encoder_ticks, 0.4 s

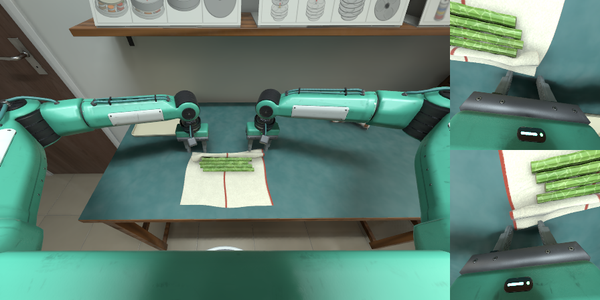R joints 92 36 -102 106 89 -79 69, 555 -135 794, 0 0 -100, -1 100 0, 55. L joints 87 35 -95 107 85 -83 73, 548 113 795, 1 -1 -100, -1 100 -1, 53. Torso joints 504. Base. Head 0 50. Camera 133 0 1290, 64 0 -77, 0 -100 0
3100,2457,887,3250,3060,1149,2833,55,3040,2441,964,3261,3016,1103,2881,53,504,0,0,2048,2047,2618

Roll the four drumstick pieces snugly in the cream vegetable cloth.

3101,2461,887,3263,3057,1147,2843,55,3040,2446,965,3281,3014,1100,2896,53,505,0,0,2048,2047,2616
